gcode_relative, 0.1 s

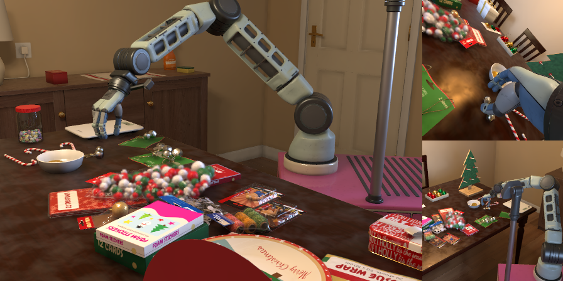R 850 363 74, 1 3 -100, 47 88 3, 34, tips 13 16 104, 20 63 105, 5 63 105, -9 34 55, -18 33 50. Camera 440 1573 387, 10 -96 -26, -99 -11 1

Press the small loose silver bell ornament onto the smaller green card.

G91 G1 X8.7 Y0.9 Z-2.4 A-0.6 B0.3 C-1.8 S34.4
